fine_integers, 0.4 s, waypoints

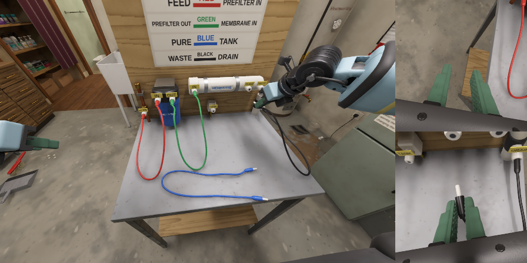R 626 -303 172, 56 13 -82, 22 -98 -1, 12. L 467 336 201, 58 1 -82, 0 -100 -1, 28. Base. Head -7 43. Camera 213 -10 443, 73 -9 -68, -12 -99 0
62581,-30335,17154,-29107,-3154,-9182,1170,46664,33572,20100,-29853,1,-9479,2767,0,0,0,-1188,7521

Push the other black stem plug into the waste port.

65083,-34381,19762,-29864,52,-9435,49,46663,33563,20107,-29863,12,-9487,2767,17,-3,4,-1171,7519
